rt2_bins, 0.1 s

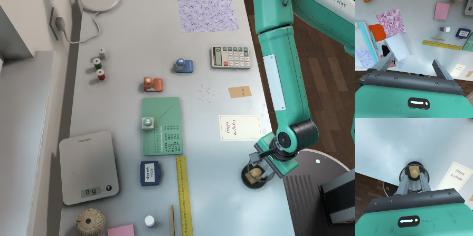R 398 -26 841, 15 8 -99, 50 -87 0, 31. L 637 273 1059, 0 0 -100, 0 -100 0, 110. Camera 687 216 1694, -5 -44 -90, -100 6 3

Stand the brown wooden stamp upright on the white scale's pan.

0 128 127 132 128 128 128 183 128 128 128 128 128 128 0
